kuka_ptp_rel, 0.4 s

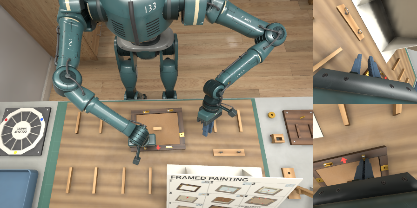R joints 88 1 -118 63 -79 65 57, 514 11 46, 0 0 -100, 5 -100 0, 3. L joints 43 69 -64 123 34 -62 -74, 468 289 104, 61 -1 -79, 55 -72 43, 20. Torso joints 427. Base. Camera 642 111 923, -35 -5 -94, -1 100 -5

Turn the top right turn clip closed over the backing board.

R: PTP_REL {A1 -0.07, A2 -0.05, A3 0.04, A4 -0.08, A5 0.00, A6 -0.04, A7 0.19}
R: GRIP(20.2)
L: PTP_REL {A1 -0.01, A2 -0.03, A3 -0.02, A4 -0.05, A5 -0.02, A6 0.02, A7 0.00}
